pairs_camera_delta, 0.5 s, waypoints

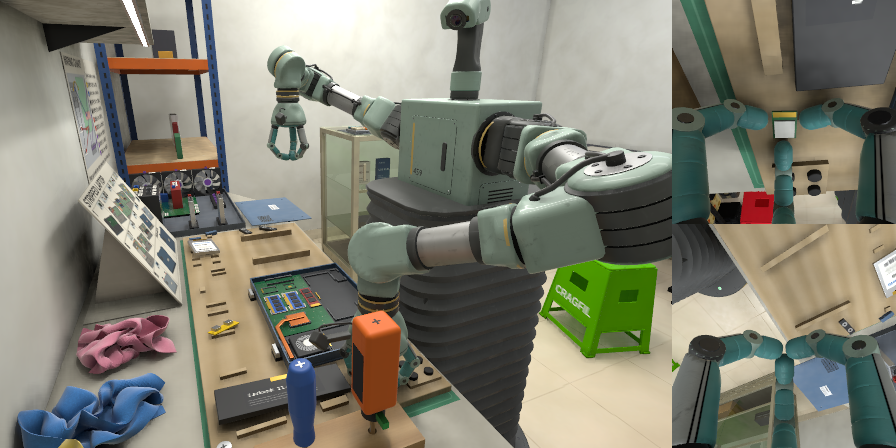R -124 -175 1066, 0 94 33, -81 -20 56, 5, tips 0 -10 133, 9 5 133, -9 6 133. L 62 264 618, 1 94 33, -73 -22 65, 32, tips 0 24 132, 21 -12 132, -21 -12 132. Base. Camera 467, 0 -94 -33

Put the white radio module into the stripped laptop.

R: position x=+0 y=+0 z=+0 grip=+1 thumb thumb_x=+0 thumb_y=+0 thumb_z=+0 index index_x=+0 index_y=+0 index_z=+0 middle middle_x=+0 middle_y=-1 middle_z=+0 | L: position x=+0 y=+1 z=+0 rotation rx=+0.0 ry=+0.0 rz=-0.1 grip=-24 thumb thumb_x=+0 thumb_y=-5 thumb_z=-1 index index_x=-6 index_y=+4 index_z=-2 middle middle_x=+6 middle_y=+4 middle_z=-2 | base forward=+0 left=+0 turn_left=+0.0
